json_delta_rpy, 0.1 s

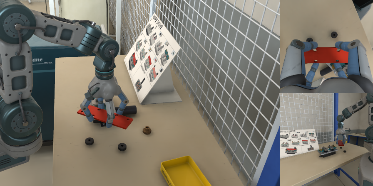R 418 -130 111, 0 0 -100, 21 98 0, 80, tips 0 -49 157, 49 0 157, 0 50 157, -50 0 157. Base. Camera 24 -908 773, 48 69 -54, 84 -54 6

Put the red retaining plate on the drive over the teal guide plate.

{"arm": {"position": {"x": 2.9, "y": 6.8, "z": 7.0}, "rotation": {"roll": -0.2, "pitch": -0.1, "yaw": -2.2}, "grip": 0.40}}
